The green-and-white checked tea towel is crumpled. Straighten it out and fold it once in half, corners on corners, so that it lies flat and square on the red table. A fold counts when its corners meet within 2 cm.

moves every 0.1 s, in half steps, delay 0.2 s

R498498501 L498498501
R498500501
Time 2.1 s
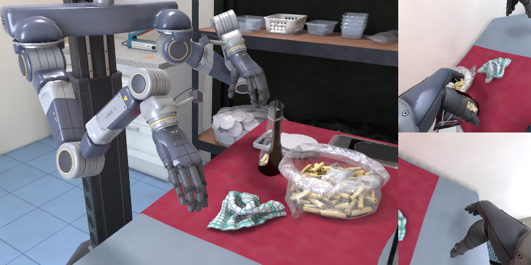C523 R491603419500600500556500417096t515488623i521606624m504606625r487607622l472604602e424606460 L534585515500600500445500583096t515512623i521394624m504394625r487393622l472396602e543588588

L496500501
R496500501e497496502 L496500501e494500502
Re493494504 Le491500504
Re493492507 Le487500506
Re493492507 Le486502507
Re493490507 Le483500506
Re492488510 Le481500508
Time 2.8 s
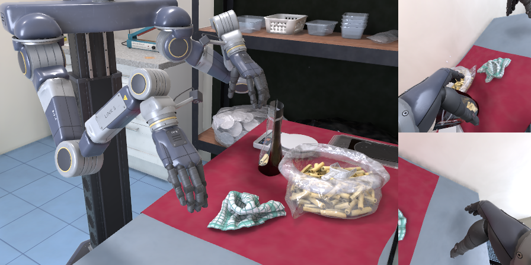C523 R491603419500600500556500417096t515488623i521606624m504606625r487607622l472604602e423604462 L533585515500600500444500583096t515512623i521394624m504394625r487393622l472396602e540588589

Re490486511 L498500501e476500511
Re489484512 Le472500511
Re487482513 Le469498511
Re487478513 Le464496511
Re485478514 Le460496512
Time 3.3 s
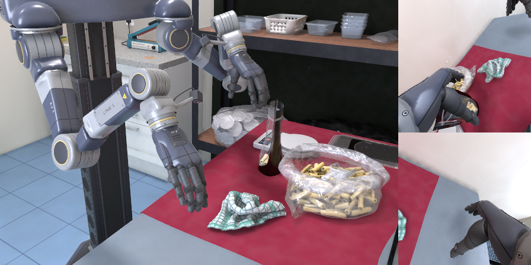C523 R491603419500600500556500417096t515488623i521606624m504606625r487607622l472604602e420600465 L534585515499600500445500583096t515512623i521394624m504394625r487393622l472396602e533588592

Re485476514 Le458494513
Re485476514 Le456494512
Re487474516 Le454492511
R498500501e488472515 Le452490510
Re488472515 Le451488508
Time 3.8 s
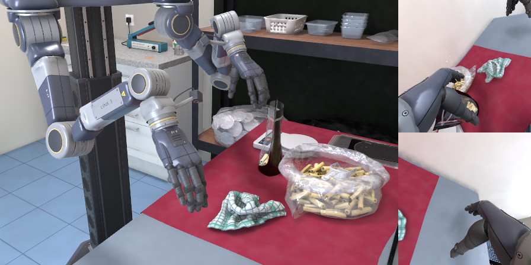C523 R491603419500600500556500417096t515488623i521606624m504606625r487607622l472604602e416593469 L534585515500600500445500583096t515512623i521394624m504394625r487393622l472396602e521586595

Re488472515 Le451486508
Re489470512 Le451484508
Re489470512 Le451480508
Re490470514 Le452476507
Re492468513 Le455474508
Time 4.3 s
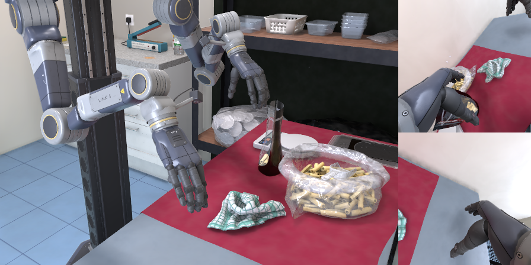C523 R491603419500600500556500417096t515488623i521606624m504606625r487607622l472604602e413585473 L534585515500600500444500583096t515512623i521394624m504394625r487393622l472396602e507582598

Re490468511 Le459468510
Re492466510 Le465464513
Re492466510 Le472460516
Re494466509 Le476456518
Re494466509 L497498502e482452519
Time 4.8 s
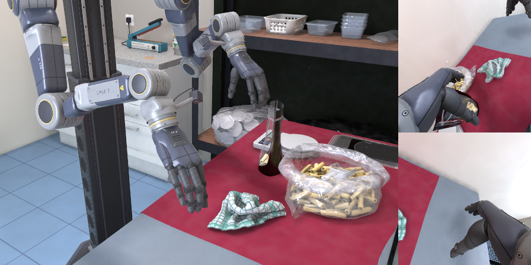C523 R491604419500600500556500417096t515488623i521606624m504606625r487607622l472604602e410576476 L534585515500600500444500583096t515512623i521394624m504394625r487393622l472396602e496572601

R498498501e495470508 Le487458516
Re496476505 L498498501e492468510
Re498482504 Le495474508
Re498484504 Le497478507
hold
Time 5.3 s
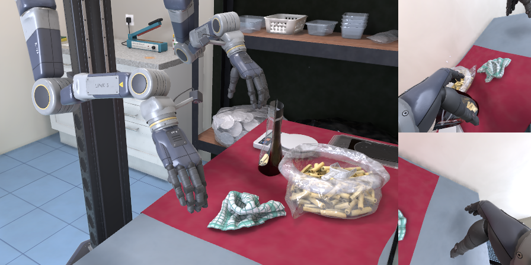C523 R491603419500600500556500417096t515488623i521606624m504606625r487607622l472604602e409568478 L533585515500600500445500583096t515512623i521394624m504394625r487393622l472396602e493562605

Re498490501 Le497488502
R498496501 L497496502
hold
hold
hold
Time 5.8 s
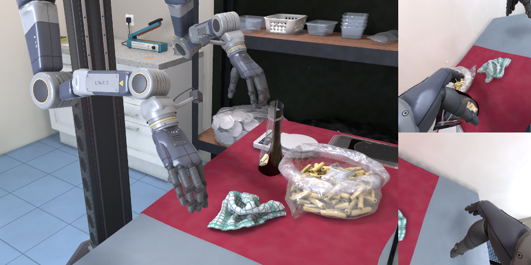C523 R491603419500600500556500417096t515488623i521606624m504606625r487607622l472604602e409566478 L533585515500600500444500583096t515512623i521394624m504394625r487393622l472396602e492559606

hold
Li499500500m500510500r500504501
Li497500500m500534493r500524499l501512505
Li495500500m501554471r501557481l504543504
Li495500500m502547457r502558455l507562480
Lm502524463r503535451l505548455
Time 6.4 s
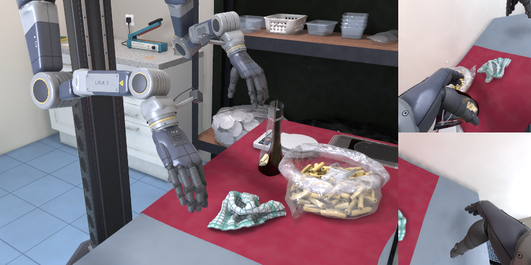C523 R491603419500600500556500417096t515488623i521606624m504606625r487607622l472604602e409566478 L533585515500600500444500583084t515512623i518395624m504432615r487425619l473415609e492559606

Lr501509467l502519458
Lm500502493l500501480
Lm500501495r500500495l501499495
Ll501500498
hold
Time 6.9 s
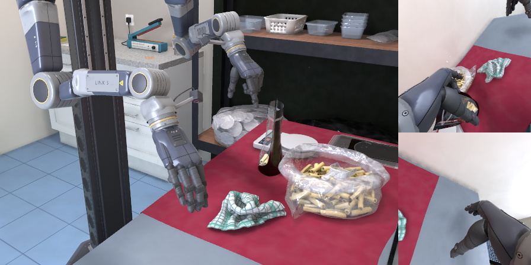C523 R491603419500600500556500417096t515488623i521606624m504606625r487607622l472604602e409566478 L533585515500600500444500583072t515512623i515395624m506457576r490460567l478462563e492559606

Ll500500498
hold
Ll500499499
Ri498500500m500487500r500495501
Ri496500500m500461491r500472499l501485506
Ri495500500m501444468r501440477l505454502
Rm502456454r502443452l507438477
